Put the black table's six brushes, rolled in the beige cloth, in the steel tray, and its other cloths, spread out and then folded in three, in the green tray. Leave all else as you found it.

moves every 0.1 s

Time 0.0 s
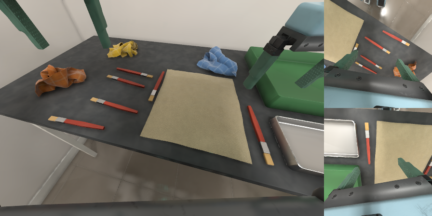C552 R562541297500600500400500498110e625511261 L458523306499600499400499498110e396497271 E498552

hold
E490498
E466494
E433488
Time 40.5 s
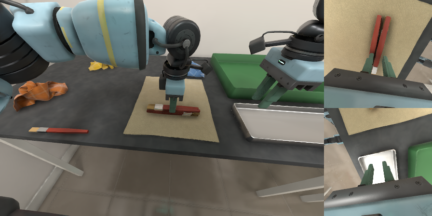C546 R570556307500600500510500599026e623514252 L509570318500600500490500401026e435512297 E506546

L498488500
L495493499
L490497498
L483500495
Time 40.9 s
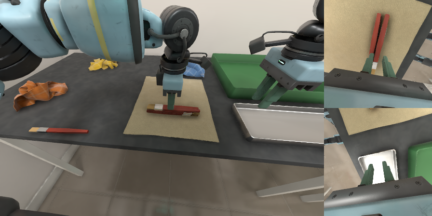C546 R570556307500600500510500599026e623514252 L506567318500600500490500401026e433511296 E506546

L476500493500499500503
L469500491
L464499490e462496492
L459500489500499500500e459498490
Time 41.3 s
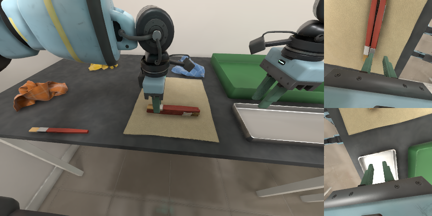C546 R570556307500600500510500599026e623514252 L493567314500600500491500400029e419510294 E506546

L455500487
L452500486499499500500e452512487
L450499486e451515484
L448500486500499501500e452510478
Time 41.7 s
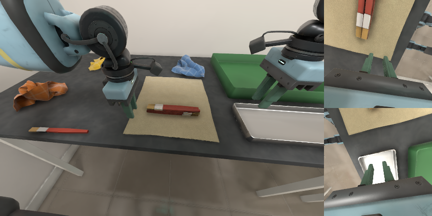C546 R570556307500600500510500599026e623513252 L472567308500600500492500400029e398513288 E506546

L447500486500499501500
L447500487499499500500
L448500488499499500503
L450500489500499501500
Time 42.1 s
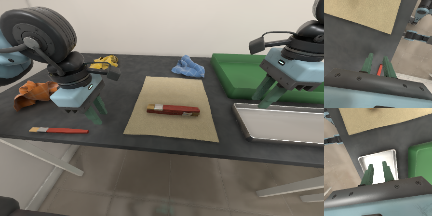C546 R570556308500600500510500599026e623514252 L449567302501600500494500400029e377519275 E506546

L453500490500499501500e467519468
L456500492
L460500493
L465499496500499500500
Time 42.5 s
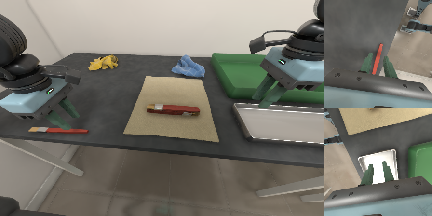C546 R570555307500600500510500599026e623513252 L430567299500600500494500400032e364526261 E506546

L470501498
L474505501
L478509502
L483511502
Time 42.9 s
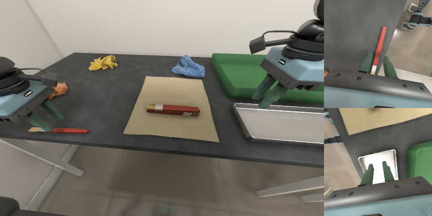C546 R570555307500600500510500599026e623513252 L418569299501600500495500400032e359531252 E506546

L487510502500500501500
L493506501
hold
hold
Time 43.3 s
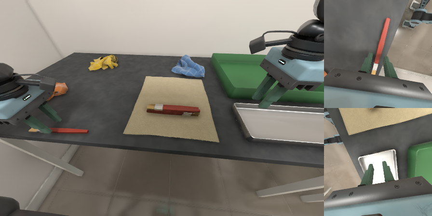C546 R570556307500600500510500599026e623513252 L414571299500600500495500400032e358533250 E506546

L500503500
L500506500
L500509500
L499511500
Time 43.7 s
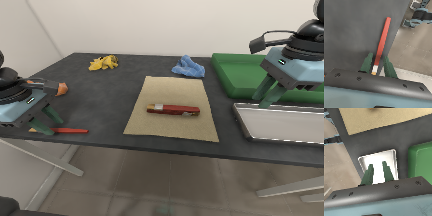C546 R570556307500600500510500599026e623513252 L414574299500600500495500400032e357533250 E506546

L499510500
L500508500
hold
hold
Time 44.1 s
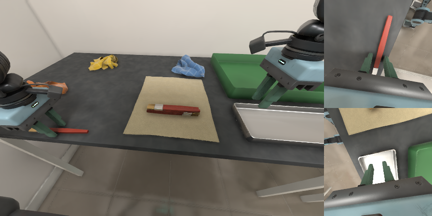C546 R570556307500600500510500599026e623513252 L414577299500600500495500400032e357534249 E506546

L500500501500500500481
hold
L500500500
hold
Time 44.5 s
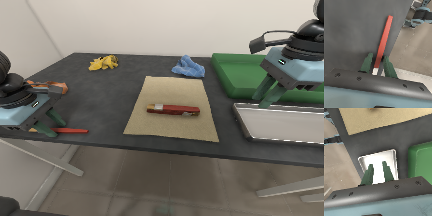C546 R570556307500600500510500599026e623513252 L414577299500600500495500400029e357534249 E506546

hold
hold
hold
hold
L501494500
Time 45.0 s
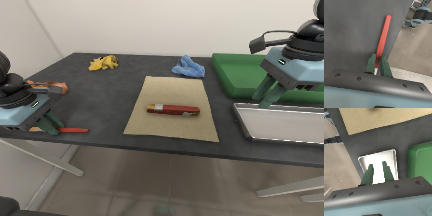C546 R570556307500600500510500599026e623513252 L414577299500600500495500400015e357534249 E506546

L502488500
L503484500
L504484499
L507488501e504491506
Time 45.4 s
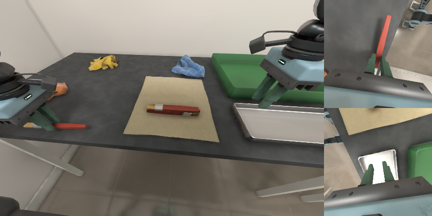C546 R570556307500600500510500599026e623513252 L416570299500600500495500400015e358533251 E506546

L511493502
L516495505
L522496507
L528496509500501500500
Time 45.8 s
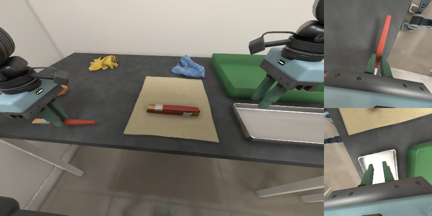C546 R570556307500600500510500599026e623514252 L424568302499600500495500400015e362529257 E506546

L533496510
L537496512500501499500
L540496514e526487531
L543497515500501500500e530485532
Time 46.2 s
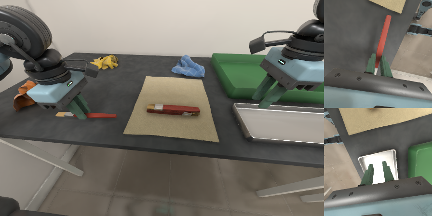C546 R570555307500600500510500599026e623513252 L441566307500600500494500400015e371524270 E506546

L545497515e534486532
L547497515500501500500e538487531
L548498515500501499500
L548497516501501499500
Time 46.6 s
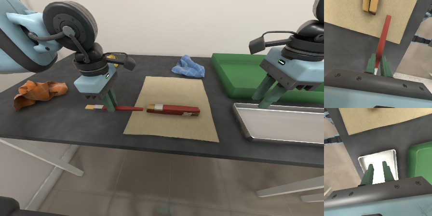C546 R570556307500600500510500599026e623513252 L461565314500600499492499400015e388518284 E506546

L548498515
L547498514500501500500
L546498513
L543499512501501500500e542493513
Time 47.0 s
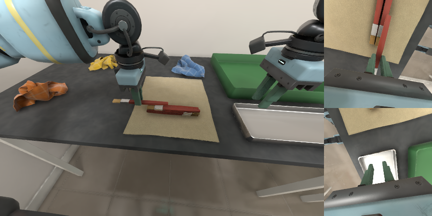C546 R570556307500600500510500599026e623513252 L482565320499600499491499400015e408517294 E506546

L541499511501501499500
L538498509
L534500506500501500500
L529500504
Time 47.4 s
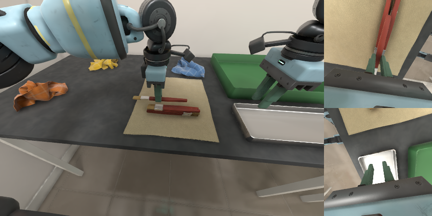C546 R570556307500600500510500599026e623513252 L498564323499600500490499401015e424515297 E506546

L525500502
L521502500
L519505499
L515508499
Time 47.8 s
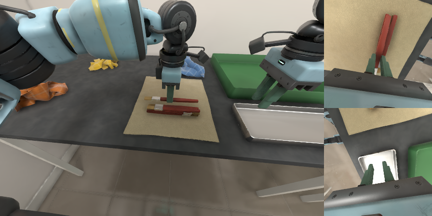C546 R570556307500600500510500599026e623514252 L507566323500600500490500401015e434516298 E506546

L510509499
L505510499
L501510500
L500508500
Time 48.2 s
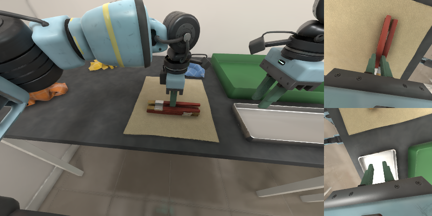C546 R570556307500600500510500599026e623514252 L509570323500600500490500401015e437518299 E506546

L500506500500500500511
hold
L500501500
hold
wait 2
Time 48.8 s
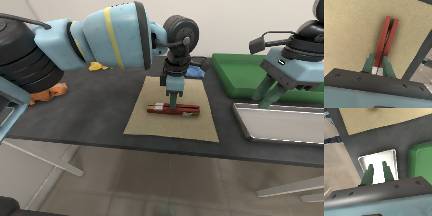C546 R570556307500600500510500599026e623514252 L509571323500600500490500401026e436519299 E506546

R498500498 L499494500
R496501497 L499488500
R494501495 L499486500
R492502494500500500503 L498487499500500500503
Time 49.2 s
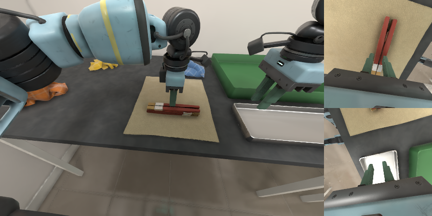C546 R569556306500600500510500599026e623513252 L509567323500600500490500401026e436517298 E506546

R488502493 L493492496
R482503492500500500504 L486498492500500500505
R475504490 L476501485e472495497
R471505490499500500503 L468501480500500500503
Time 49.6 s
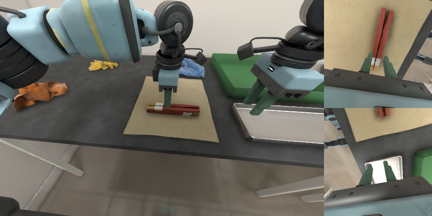C546 R561557303500600500510500599032e621513254 L503566319500600500490500401031e429515298 E506546

R467506489 L463500476
R466508489 L462501474500500500503
R467509489 L463502474
R469510489500500500505 L466502475499500500503
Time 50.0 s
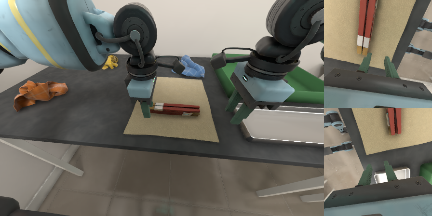C546 R546561298500600500510500599035e614511261 L486566308500600501490501401037e411515294 E506546

R475510490 L474502479
R480511492 L483504483e482499492
R486515493 L492508488
R490520494 L497511491
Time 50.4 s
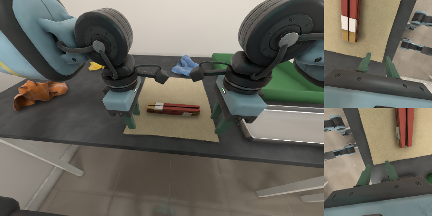C546 R537566294500600500510500599040e609511266 L478568300500600500490500401040e402515291 E506546

R494521495 L499515494
R496520497 L500517496
R498517498 L501515498
R500514500 L500513500
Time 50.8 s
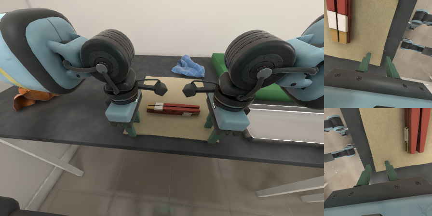C546 R535574292500600499510501599040e608515268 L478574298500600500490500401040e401518292 E506546

R500510500 L500510500
R500507500 L500507500
hold
R500501500 L500501500
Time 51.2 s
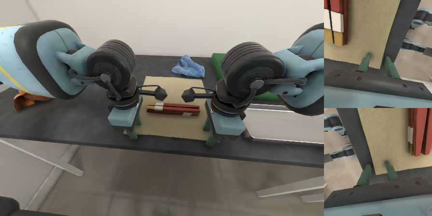C546 R535578292500600499510501599040e608517268 L478578298500600500490500401040e401520292 E506546

hold
hold
R500501500 L500501500
R500502500 L500502500
R500502500 L500502500
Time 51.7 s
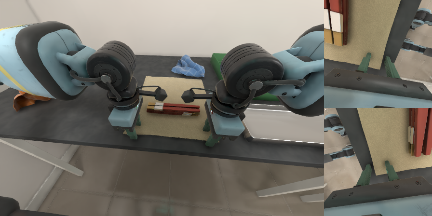C546 R535578292500600500510500599040e608517269 L478578298500600500490500401040e401520292 E506546

R500502500 L500502500
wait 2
R500501500
R500502500
R500503500
hold
R500503500500500500500
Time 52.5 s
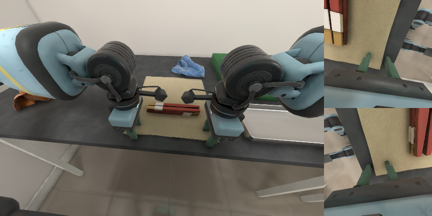C546 R535579292500600500510500599040e608518269 L478578299500600500490500401040e401520292 E506546

hold
hold
R501503500499500500496 L500501500500500500495
hold
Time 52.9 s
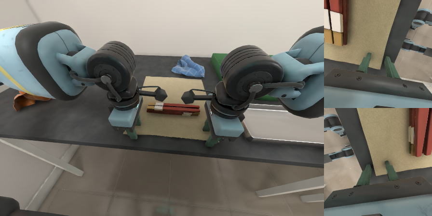C546 R535579292500600501510499599039e608518269 L478578298500600501490501401035e401520292 E506546

hold
R500503500
R500503500499500500495e499498500 L500502501499500500496
hold
